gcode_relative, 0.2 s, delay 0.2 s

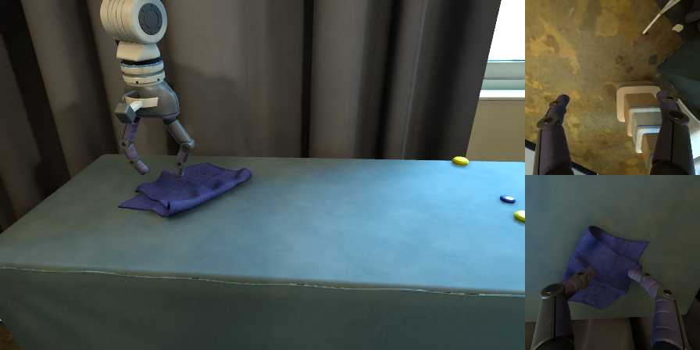R 433 -472 64, 6 -3 -100, 76 65 2, 47, tips 0 -33 146, 0 31 147. L 560 279 223, 0 0 -100, 0 -100 0, 126, tips 0 75 146, 0 -74 147. Camera -123 -257 320, 71 -56 -44, -63 -78 -3

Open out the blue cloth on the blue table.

T1 G91 G1 X6.4 Y-4.2 Z-1.6 A-1.3 B-3.4 C6.0 S39.5
T1 M100 (thumb) 0.0 6.1 0.0
T1 M100 (index) 0.0 -6.2 0.0
T2 G91 G1 X0.0 Y0.1 Z0.0
